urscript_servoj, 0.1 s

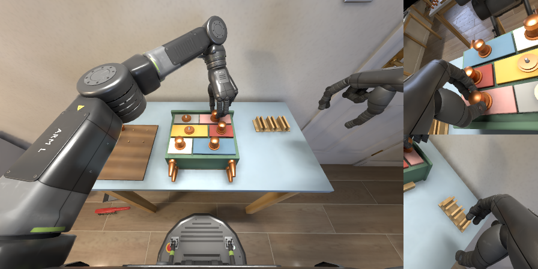R joints 148 88 -107 124 99 -82 19, 381 -345 229, 0 0 -100, 94 33 0, 55, tips 15 12 125, 24 81 125, 6 82 125, -10 40 66, -22 39 59. L joints 102 -4 -84 43 126 -108 -103, 487 -56 136, 0 -1 -100, 93 37 -1, 16, tips 25 -31 124, 22 -66 126, 6 -59 124, -10 -43 56, -22 -42 51. Torso joints 212. Base. Head 0 46. Camera 134 -4 469, 60 0 -80, 0 -100 0
servoj([2.5807, 1.5341, -1.8760, 2.1564, 1.7212, -1.4231, 0.3298]) # right
rq_move(110) # right
set_thumb([0.015, 0.012, 0.125]) # right
set_index([0.024, 0.081, 0.125]) # right
set_middle([0.006, 0.082, 0.125]) # right
set_ring([-0.010, 0.040, 0.066]) # right
set_little([-0.022, 0.039, 0.059]) # right
servoj([1.7737, -0.0693, -1.4618, 0.7515, 2.1917, -1.8858, -1.8027]) # left
rq_move(212) # left
set_thumb([0.025, -0.031, 0.124]) # left
set_index([0.022, -0.066, 0.126]) # left
set_middle([0.006, -0.059, 0.124]) # left
set_ring([-0.010, -0.043, 0.056]) # left
set_little([-0.022, -0.042, 0.051]) # left
set_torso([0.212])
set_base([0.000, 0.000, 0.0000])
set_head([0.0010, 0.8004])

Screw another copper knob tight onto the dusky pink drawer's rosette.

servoj([2.5826, 1.5316, -1.8742, 2.1568, 1.7230, -1.4248, 0.3331]) # right
set_thumb([0.015, 0.011, 0.125]) # right
set_little([-0.021, 0.039, 0.059]) # right
servoj([1.7940, -0.1353, -1.4993, 0.6614, 2.1765, -1.9839, -1.9758]) # left
rq_move(252) # left
set_thumb([0.013, -0.064, 0.109]) # left
set_index([0.020, -0.045, 0.118]) # left
set_middle([0.006, -0.049, 0.119]) # left
set_ring([-0.011, -0.042, 0.056]) # left
set_little([-0.021, -0.042, 0.051]) # left
set_base([0.000, 0.000, 0.0002])
